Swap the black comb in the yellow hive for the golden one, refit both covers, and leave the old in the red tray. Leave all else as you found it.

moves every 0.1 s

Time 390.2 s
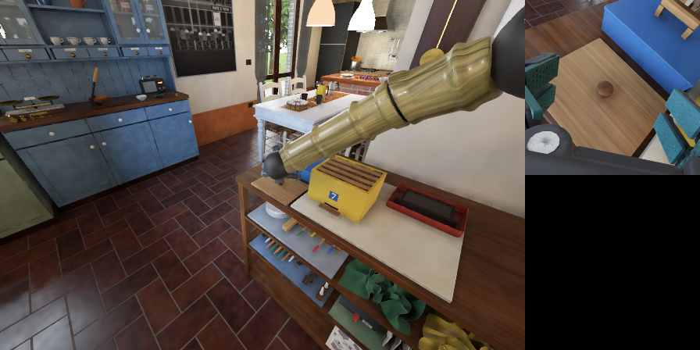C534 R519611422514561578598500483111e579499312

R499500500
hold
R500501501500500500460
R501506505500500500460
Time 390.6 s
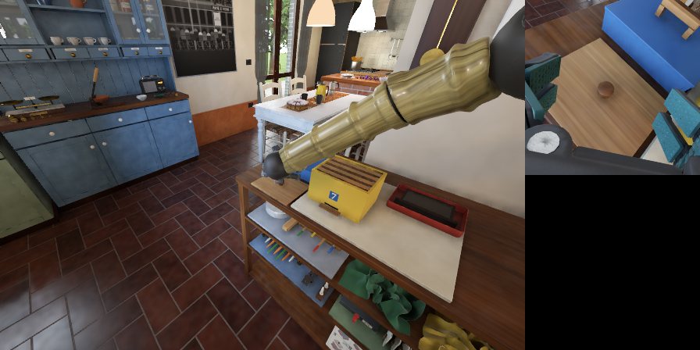C534 R518612423514561578598500483102e579500313

R502512510500500500460
R503517515500500500460
R503520516
R502520517
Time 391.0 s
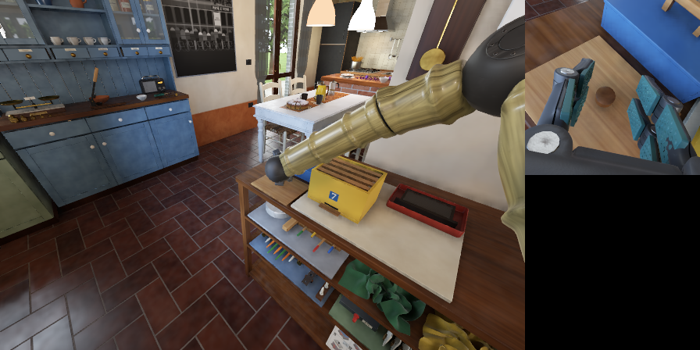C534 R520619429514561578598500482051e579506317

R502520516
R502516513501499500500
R502512509
R501505504
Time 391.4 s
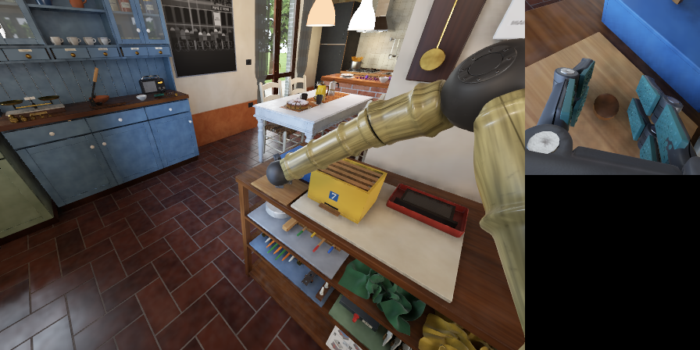C534 R520626434513561578599500483051e578513322

R500501501
hold
R500500500500500500460
R500500500
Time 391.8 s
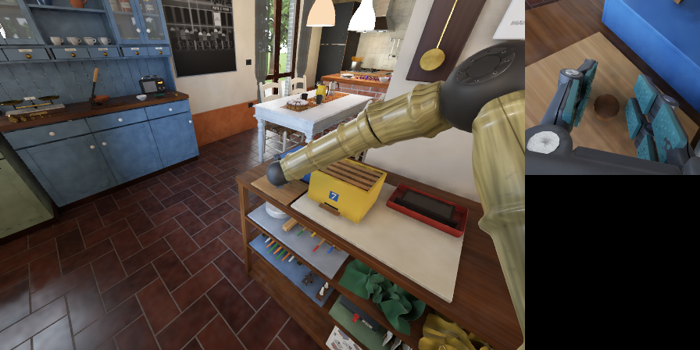C534 R520626434513561578599500483035e579513322

hold
hold
hold
hold
R500489500e496491495
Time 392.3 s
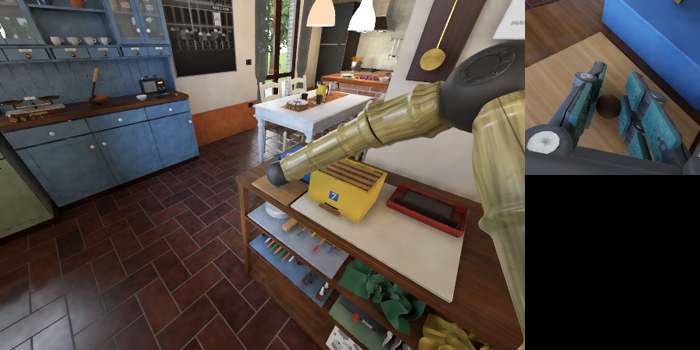C534 R520626434513561578599500483026e579514322

R500477499
R499462499
R499451499
R500443500
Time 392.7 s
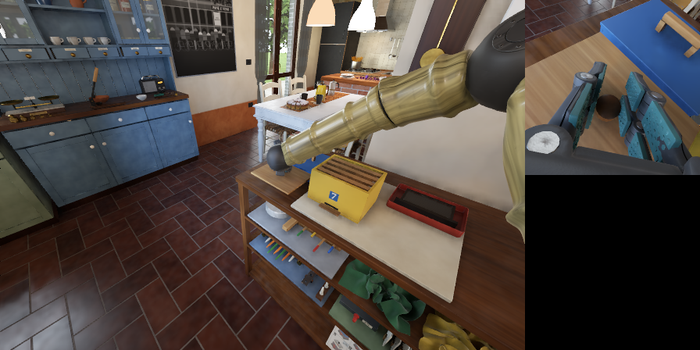C534 R520608434513561578599500483026e578504316

R500440499e499467474
R504442497
R511447494
R526462489
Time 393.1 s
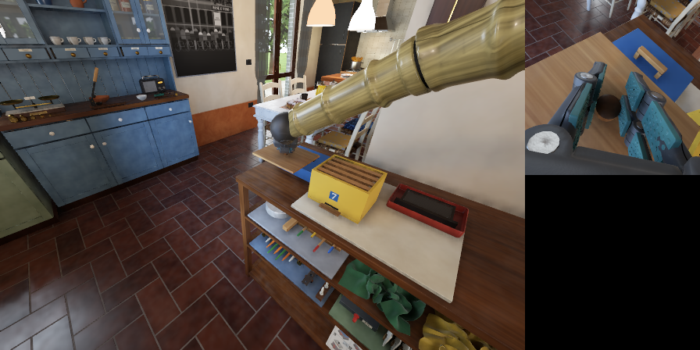C534 R524584432513561578599500483026e580491305

R540477483
R550490479e537488471
R554497476e540491471
R555500475e542494470
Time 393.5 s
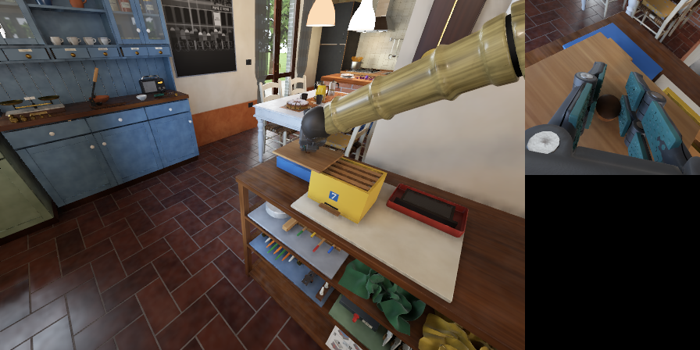C534 R546580423513560579599500484026e596486292

R555500475
R555501475
R554500476
R547500479
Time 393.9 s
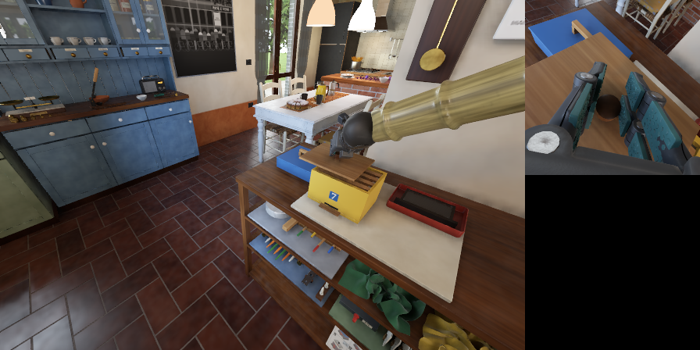C534 R567580413513560579599500483026e615486278

R537501483
R524508489
R512514495
R504515499
